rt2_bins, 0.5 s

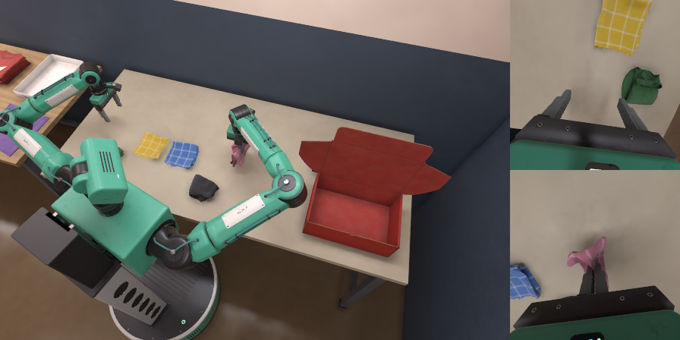R 585 -134 917, -1 1 -100, 27 -96 -1, 4. L 418 452 960, 1 -9 -100, -97 -26 1, 90. Base. Camera -82 -613 2019, 46 28 -84, 53 -85 1

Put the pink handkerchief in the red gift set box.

0 113 96 171 128 128 128 255 128 128 128 128 128 128 47 128 128 128
